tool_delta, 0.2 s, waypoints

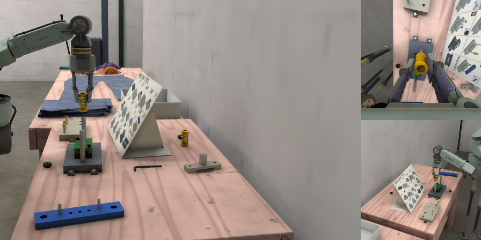R -334 289 1392, 0 100 0, 93 0 37, 28. Base. Camera 497, 1 25 97, 100 -4 0

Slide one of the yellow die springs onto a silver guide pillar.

R499501509500500500494 B500500500
